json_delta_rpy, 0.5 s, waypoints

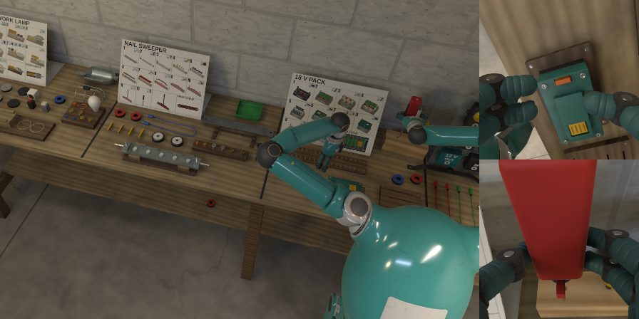R 640 14 252, 92 -5 -40, -5 -100 1, 35, tips 0 -27 146, 12 25 146, -12 25 146. L 345 323 172, 0 0 -100, 93 -36 0, 33, tips 0 26 129, 12 -24 131, -12 -24 131. Base. Camera -832 480 1485, 64 10 -76, 23 -97 6

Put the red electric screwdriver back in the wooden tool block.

{"right": {"position": {"x": 21.7, "y": -5.2, "z": -15.0}, "rotation": {"roll": -0.1, "pitch": -0.1, "yaw": 0.1}, "grip": 0.16, "thumb": {"thumb_x": 0.0, "thumb_y": 37.4, "thumb_z": -17.2}, "index": {"index_x": 0.0, "index_y": -31.1, "index_z": -13.1}, "middle": {"middle_x": 0.0, "middle_y": -30.3, "middle_z": -12.2}}, "left": {"position": {"x": 0.1, "y": -0.7, "z": 0.1}, "rotation": {"roll": -0.3, "pitch": 0.1, "yaw": 0.6}, "grip": 0.27, "thumb": {"thumb_x": 0.0, "thumb_y": -0.1, "thumb_z": 0.0}, "index": {"index_x": 0.0, "index_y": -0.3, "index_z": 0.1}, "middle": {"middle_x": 0.0, "middle_y": -0.2, "middle_z": 0.0}}, "base": {"forward": -0.2, "left": 0.1, "turn_left": 0.0}}
